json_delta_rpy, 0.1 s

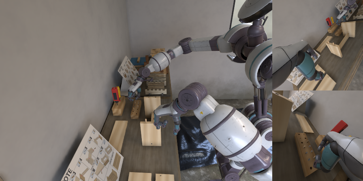R 767 -253 904, 10 11 -99, 71 69 15, 7, tips 24 38 134, 26 78 136, 9 54 92. L 517 353 1136, 0 0 -100, -89 45 0, 41, tips 22 -16 154, 22 -100 155, 9 -54 93. Base. Camera 531 980 1704, 15 -86 -49, -99 -12 -9

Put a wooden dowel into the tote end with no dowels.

{"right": {"position": {"x": 0.0, "y": 0.0, "z": -4.0}}}
